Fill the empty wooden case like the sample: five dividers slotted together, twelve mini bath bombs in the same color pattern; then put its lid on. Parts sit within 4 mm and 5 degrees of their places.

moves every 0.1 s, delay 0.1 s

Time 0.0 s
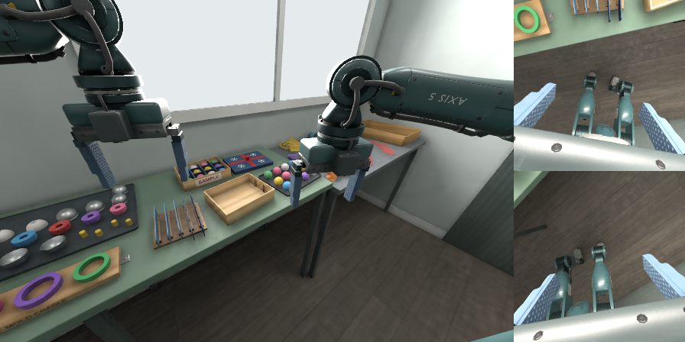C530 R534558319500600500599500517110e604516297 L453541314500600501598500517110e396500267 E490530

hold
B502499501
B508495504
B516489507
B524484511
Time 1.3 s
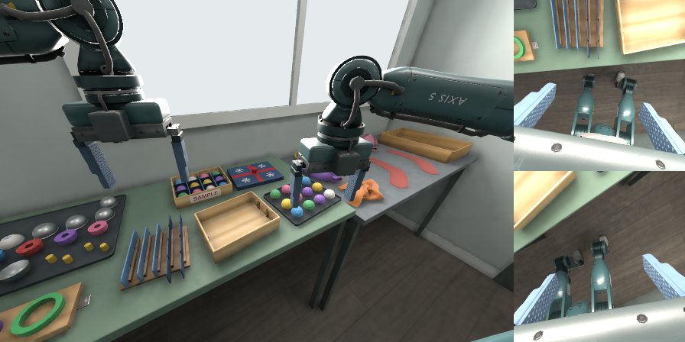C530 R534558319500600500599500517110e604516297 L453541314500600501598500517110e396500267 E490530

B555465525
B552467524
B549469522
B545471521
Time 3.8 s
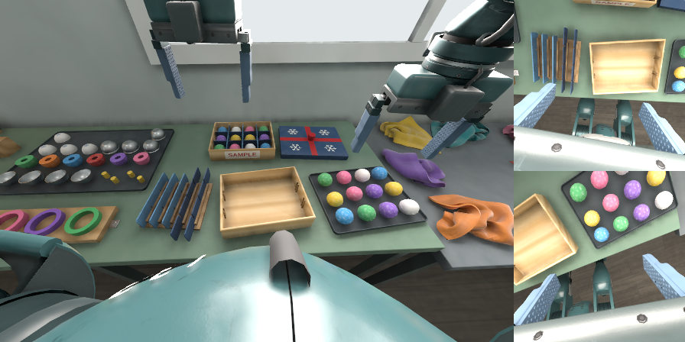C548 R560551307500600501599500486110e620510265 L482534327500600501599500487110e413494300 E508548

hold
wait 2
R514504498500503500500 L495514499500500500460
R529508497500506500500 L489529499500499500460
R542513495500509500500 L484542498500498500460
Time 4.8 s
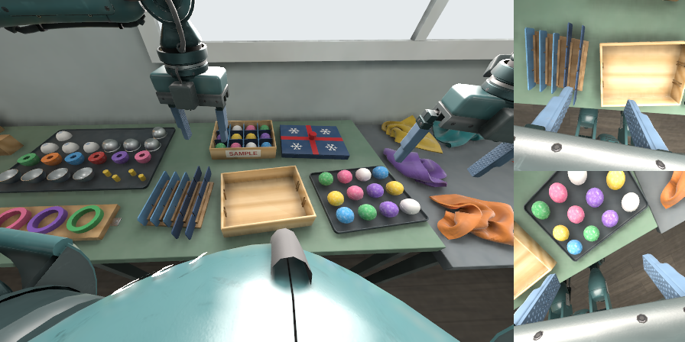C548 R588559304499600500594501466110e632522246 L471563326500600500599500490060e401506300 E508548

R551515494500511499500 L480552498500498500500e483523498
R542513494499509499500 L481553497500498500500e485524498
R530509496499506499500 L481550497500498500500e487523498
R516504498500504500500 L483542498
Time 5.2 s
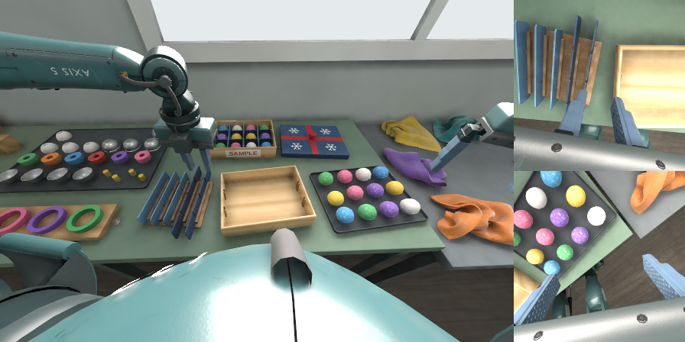C548 R606565302500600500588500453110e635529236 L462587325500600500600500493031e394516299 E508548

R505501500 L489529499500499500500
L494516499
R500500500 L498505500
hold
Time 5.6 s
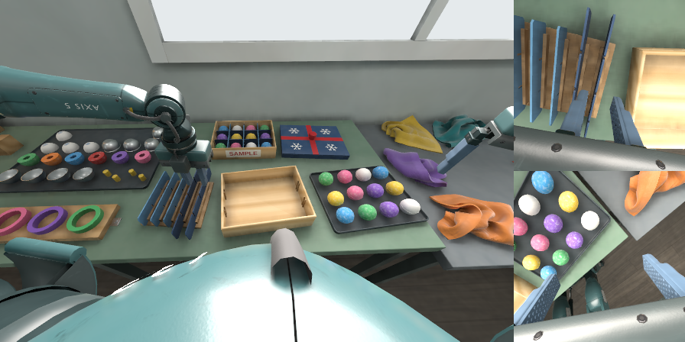C548 R607565302500600500588500452110e635529235 L460593325500600500600500494031e392520299 E508548

L500500500
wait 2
L499510495500500501488
L497521491
L497525493501499500500
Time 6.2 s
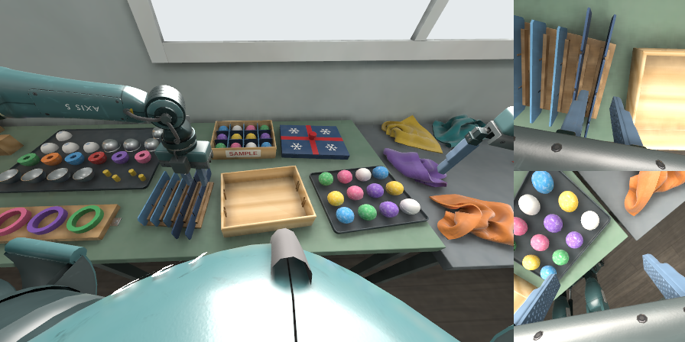C548 R607565302500600500588500452110e635529235 L459598323499600500600501494019e392522299 E508548

L498523497
L500521499
L500518499e503504504
L500510500
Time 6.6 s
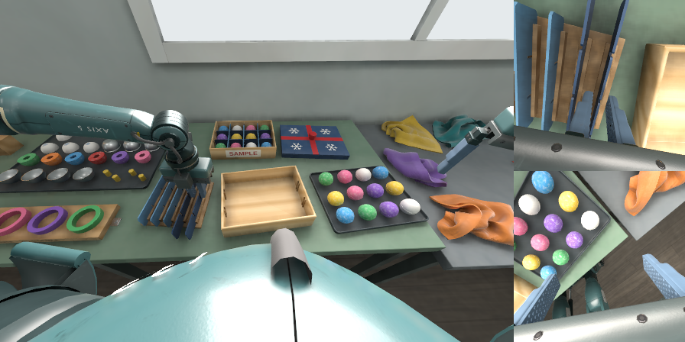C548 R607565302500600500588500452110e635529235 L459606322499600501600501494019e392525301 E508548

L500503500
hold
L500500500500500500481
hold
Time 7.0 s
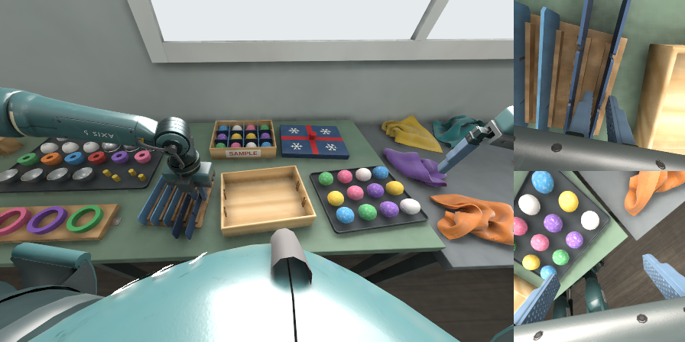C548 R607565302500600500588500452110e635529235 L459608322499600501600501494016e393525301 E508548

L500500500
hold
hold
hold
L500494500
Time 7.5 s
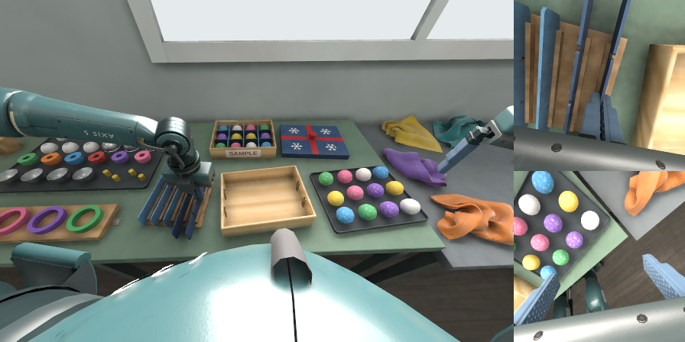C548 R607565302500600500588500452110e635529235 L459608322499600501600501494002e393525301 E508548

L500487500
L500476500
L500466500
L501459501
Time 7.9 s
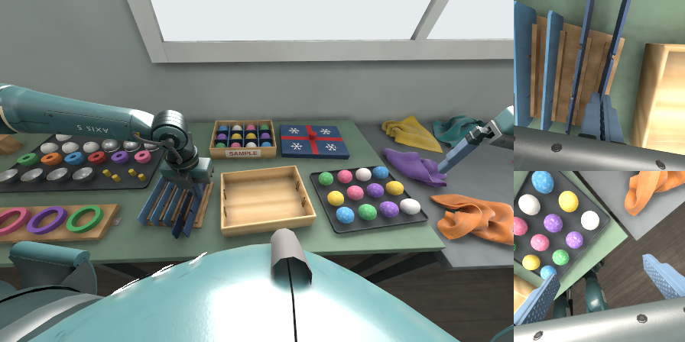C548 R607565302500600500588500452110e635529235 L459600322500600501600501495002e391522298 E508548

L503458501499498500500e501482494
L509468502499489500500
L518479503500480501500
L524491504500474501500
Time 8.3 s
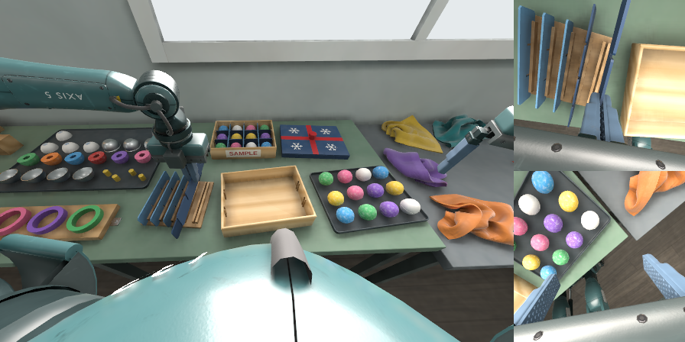C548 R607565302500600500588500452110e635529235 L463584323499600500600501510002e394515299 E508548

L527498504500470500500
L528502504500468500500e527489516
L529501505500469500500
L529500505501469500500
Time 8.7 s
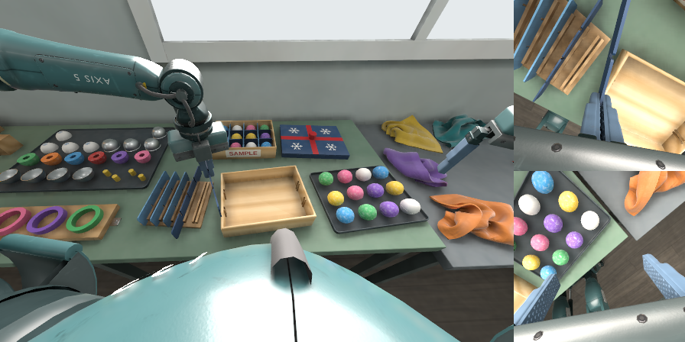C548 R607565302500600500588500452110e635529235 L473583324499600500588501547002e406510306 E508548

L528501504501468500500
L528501504500468500500
L529501505500468499500e529492510
L529501505501468500500
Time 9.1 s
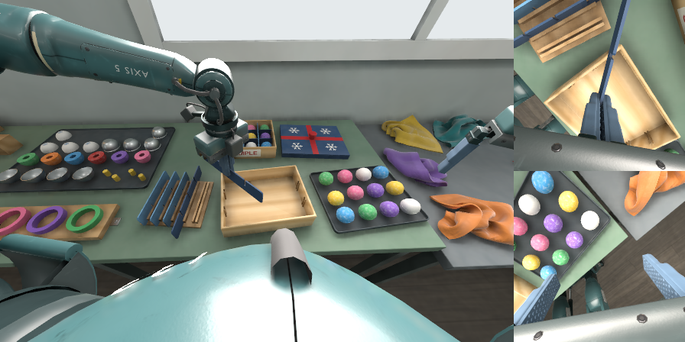C548 R607565302500600500588500452110e635529235 L486584326499600499557501582002e418507311 E508548

L528501505501469500500
L528501504500469500500
L527500505500469499500
L525500504501472500500
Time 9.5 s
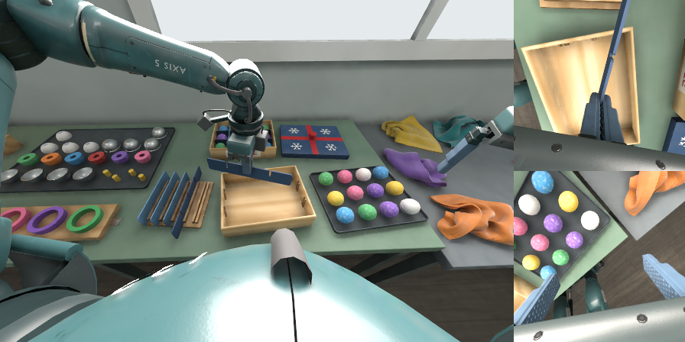C548 R607565302500600500588500452110e635529235 L498584328499600499514501599002e430506314 E508548

L521501503501477500500
L513501502500486500500
L504500501
hold
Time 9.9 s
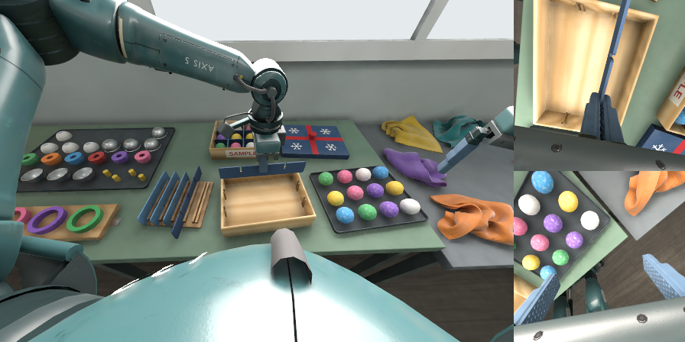C548 R607565302500600500588500452110e635529235 L505585329499600500486500599002e436505314 E508548

hold
hold
hold
L500513501501500497500e498503501
L501525502502499494500
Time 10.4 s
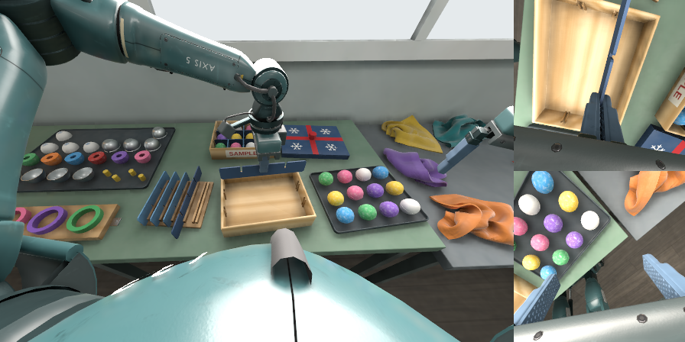C548 R607565302500600500588500452110e635529235 L505586329501600500487500599002e436506315 E508548

L501523502
L500513501
L500509500
L500509500
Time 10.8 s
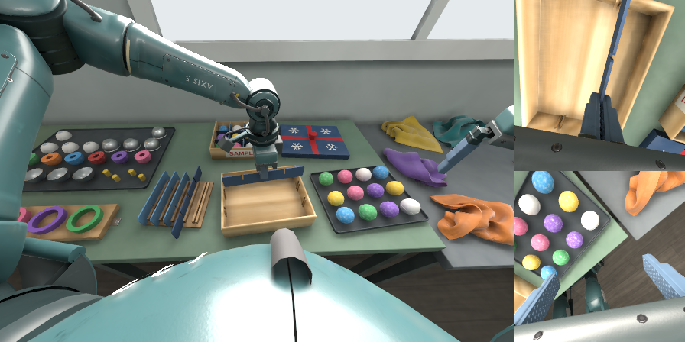C548 R607565302500600500588500452110e635529235 L505593330505600501486499599002e435509316 E508548

L498507500500500499500
L496503500500500500500
L497504499500500503500
L500506500500500505500
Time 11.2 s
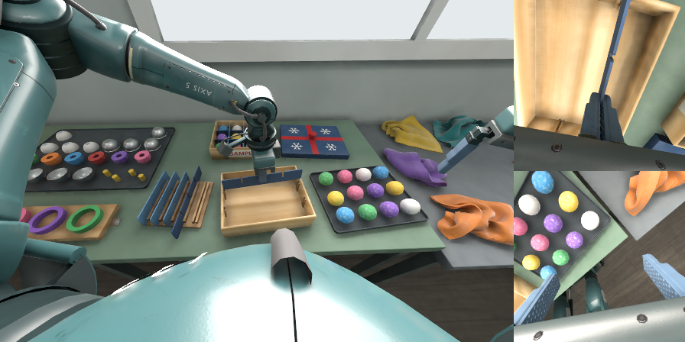C548 R607565302500600500588500452110e635529235 L504596330505600501486499599002e436510316 E508548

L501509500499500504500
L501512500
L500517500
L500520501
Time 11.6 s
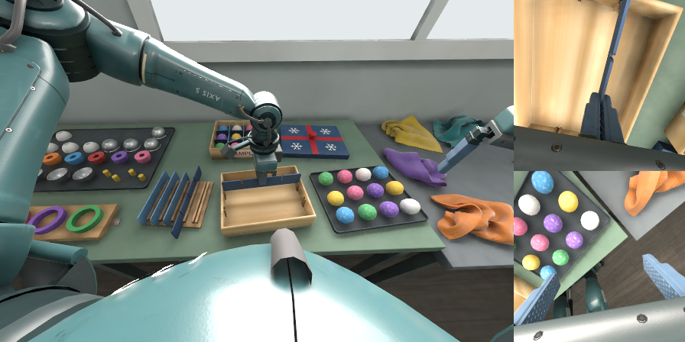C548 R607565302500600500588500452110e635529235 L505600330500600500486500599002e439512318 E508548

L501520500
L500516500
L500509500
hold
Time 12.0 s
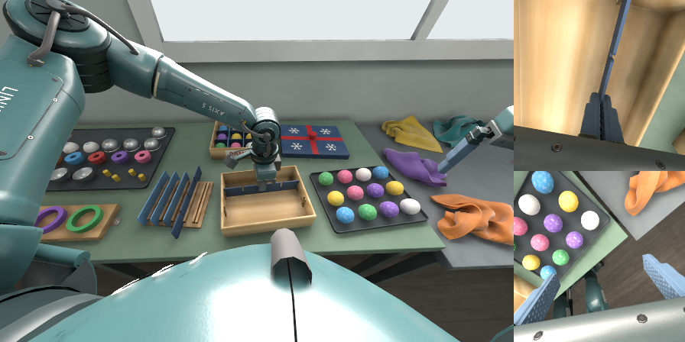C548 R607565302500600500588500452110e635529235 L505608330500600500486500599002e440516319 E508548

L500500500
hold
L500500500500500500513
hold
hold
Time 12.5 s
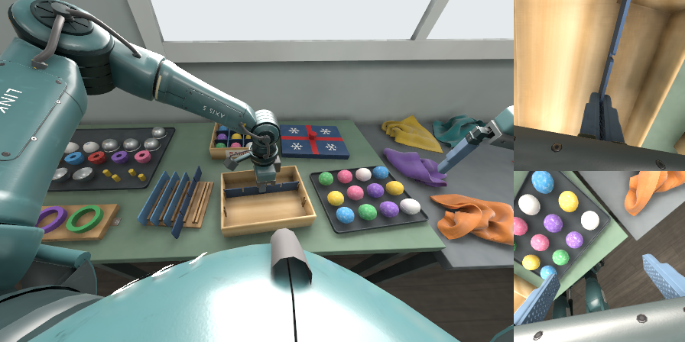C548 R607565302500600500588500452110e635529235 L505608330500600500486500599012e440516319 E508548

hold
hold
hold
L500493500
L500485500
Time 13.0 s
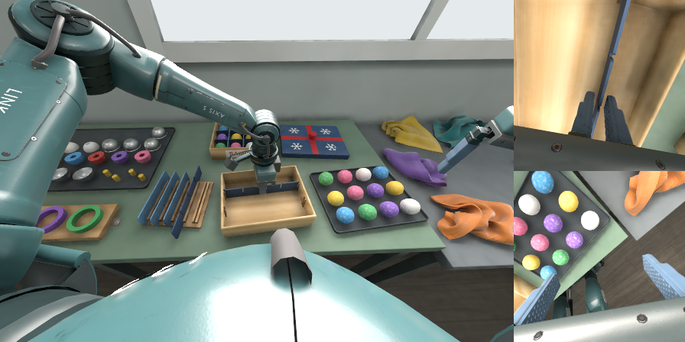C548 R607565302500600500588500452110e635529235 L505607330500600500486500599015e440516319 E508548

L500475500e496484494
L498471499500502500516
L486479498500513500500
L474492497500524500500
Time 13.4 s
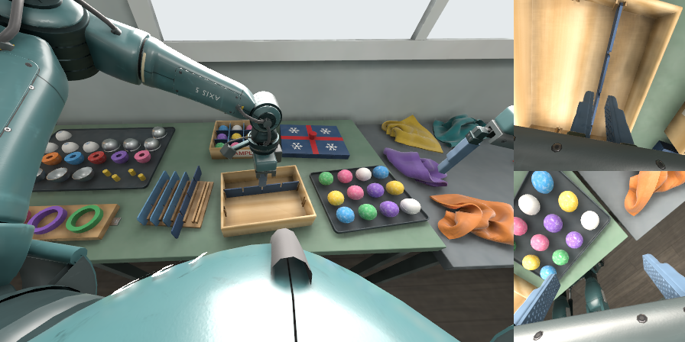C548 R607565302500600500588500452110e634529235 L502596330500600501494499600025e435510316 E508548

L467499496500530500500
L467500495500531500500
R500500500 L468499495499531500500
L467499495499531501500e469501490
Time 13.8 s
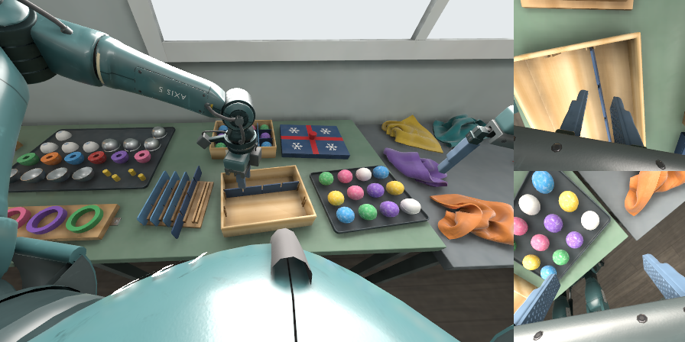C548 R607565302500600500588500452110e635529235 L489596328501600500538499593031e421511314 E508548

L467499496500531501500e470501488
L467499496500531500500e468503486
L467500495500531500500e468505485
L467499495500531500500
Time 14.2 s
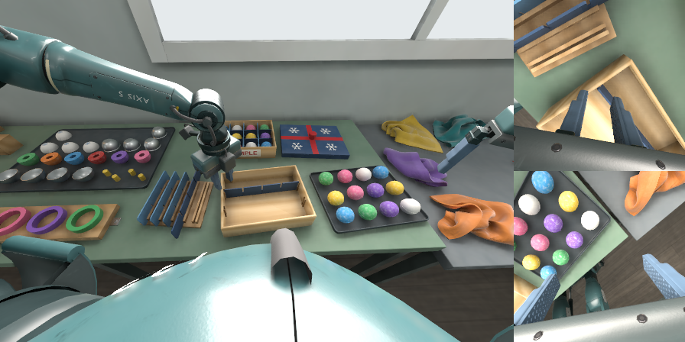C548 R607565302500600500588500452110e635529235 L474596326500600501575499566031e407513308 E508548

L467499495500531501500
L468500496500531501500
L467500496500531500500
L468499496500530500500e469515476
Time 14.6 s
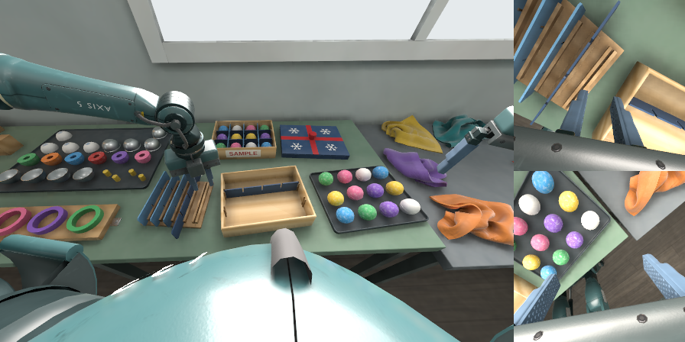C548 R607565302499600500588500452110e635529235 L460596324500600501596500526031e393517299 E508548

L472499496500527501500e474517479
L478499496500522501500e480512482
L487500498500513500500e490505489
L495500500500505500500
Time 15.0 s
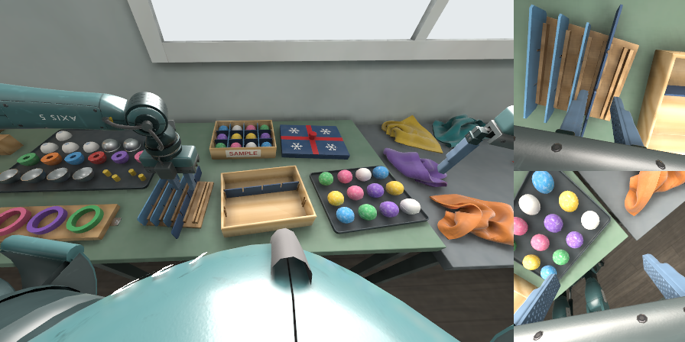C548 R607565302500600500588500452110e635529235 L451595322500600501600500495031e385522291 E508548

hold
hold
L500512500500500500488
L500524500
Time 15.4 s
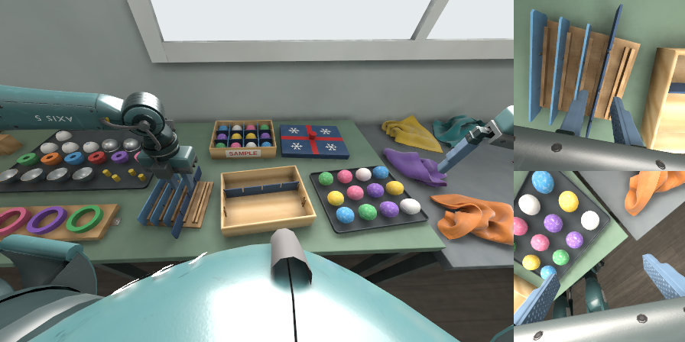C548 R607565302500600500588500452110e635529235 L450597323500600501600500494029e385522292 E508548

L500529500
L500525500e502515506
L500515500e500513503
L500506500500500500500
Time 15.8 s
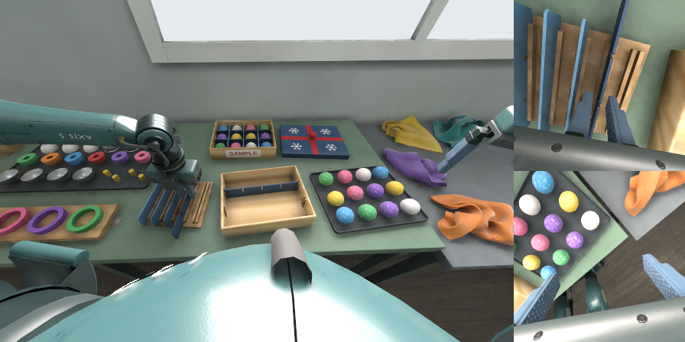C548 R607565302500600500588500452110e635529235 L450608322500600501600500494019e386528294 E508548

hold
L500499500500500500481
hold
hold
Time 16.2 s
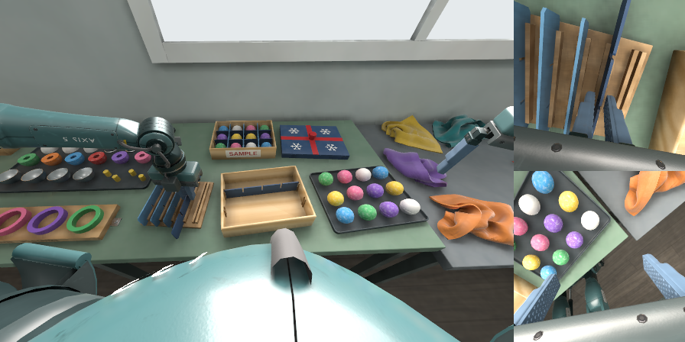C548 R607565302500600500588500452110e635529235 L450608323500600501600500494005e386528294 E508548

hold
hold
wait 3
L500494500
L500487500
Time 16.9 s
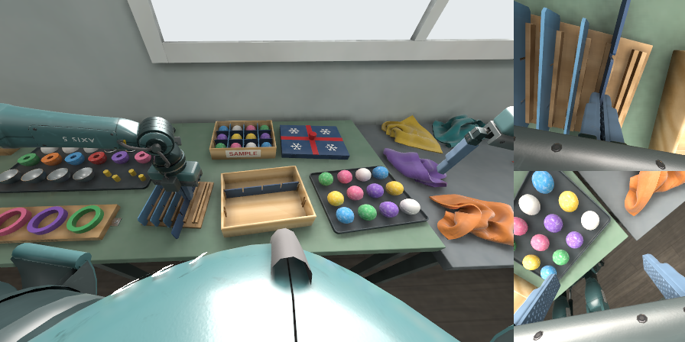C548 R607565302500600500588500452110e635529235 L450607323500600501600500494002e385528294 E508548

L500476500
L501467500
L504461499500497500500
L509463498500492501500
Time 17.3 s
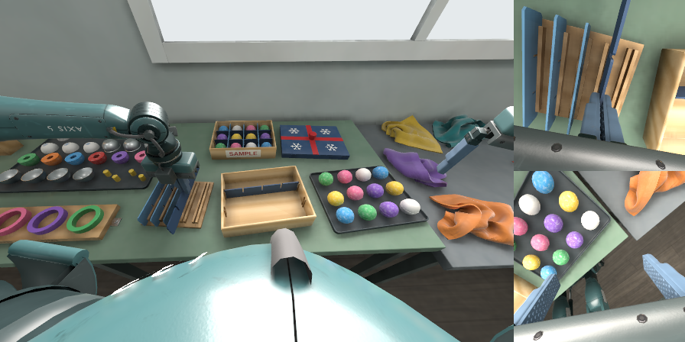C548 R607565302500600500588500452110e635529235 L451596323500600501600500495002e384524291 E508548

L520476497499481501500e515482512
L532490497499472500500e524482521
L538498496500467500500e529485525
L538500495500466500500e530488524
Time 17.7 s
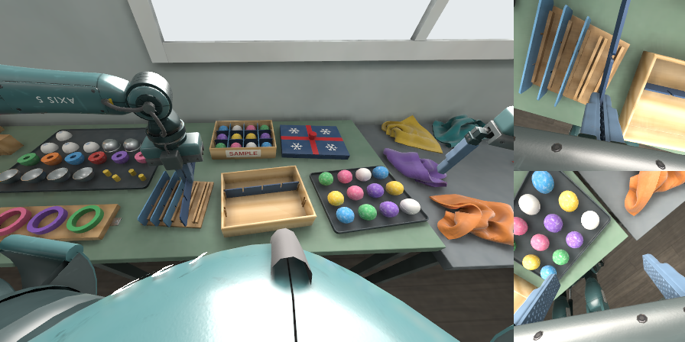C548 R607565302500600500588500452110e635529235 L461587321499600500597501526002e393517299 E508548

L537501495500465499500e532489522
L538501495500465499500
L538501495500465500500
L538501496501466500500
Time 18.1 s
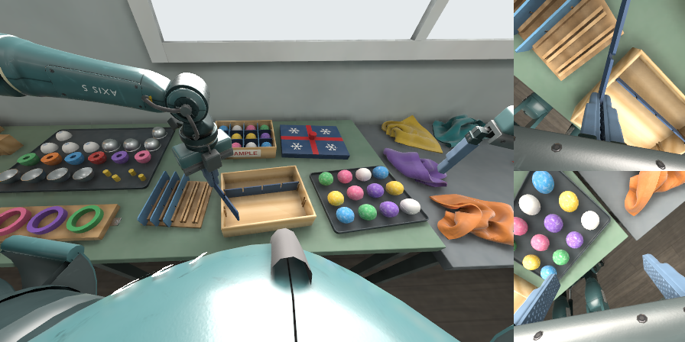C548 R607565302500600500588500452110e635529235 L477587319499600500572501570002e408512308 E508548

L538501495501465499500
L538501495500465499500e538489511
L537501495500465500500
L537500496501466500500
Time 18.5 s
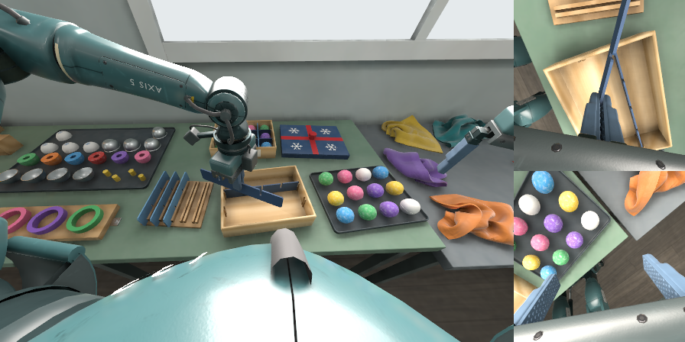C548 R607565302500600500588500452110e635529235 L494588317500600500528500596002e425508313 E508548

L534500496501469500500
L527500497500475499500
L516500498500485499500
hold
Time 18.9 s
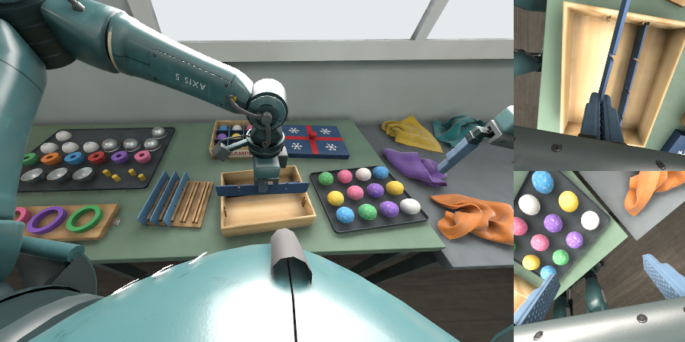C548 R607565302500600500588500452110e635529235 L507588315500600500488500599002e437506315 E508548

hold
hold
hold
L501510500501500498500
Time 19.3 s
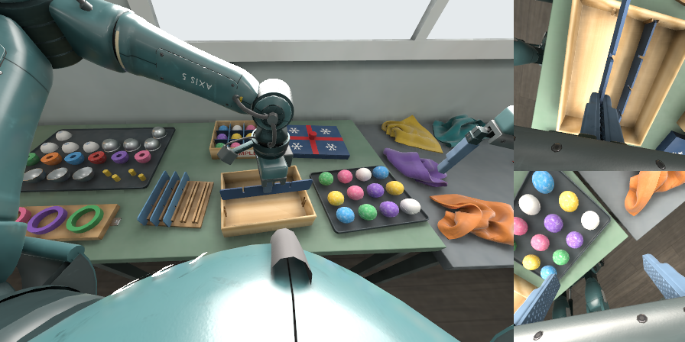C548 R607565302500600500588500452110e635529235 L507588315500600501486499599002e437506315 E508548

L501519500501500495500
L501519500
L500513500
L498507500
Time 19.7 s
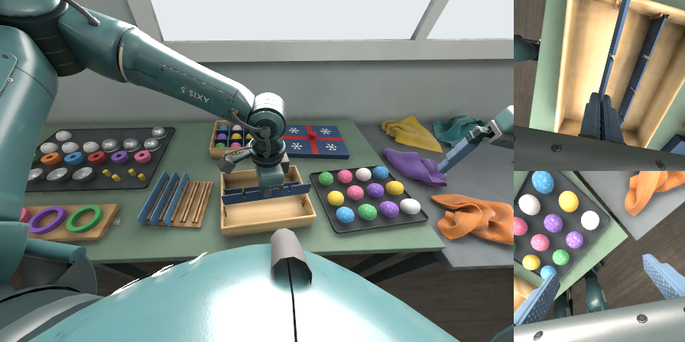C548 R607565302500600500588500452110e635529235 L508594315505600501486499599002e436510316 E508548

L496504499
L497504500500500502500
L499506500499500505500
L501509500
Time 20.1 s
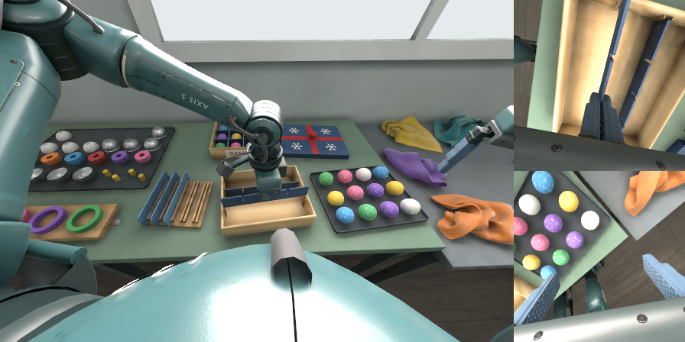C548 R607565302500600500588500452110e635529235 L507597315502600501486499599002e438511317 E508548

L501512500
L501516500
L500520500e508507503
L500520500
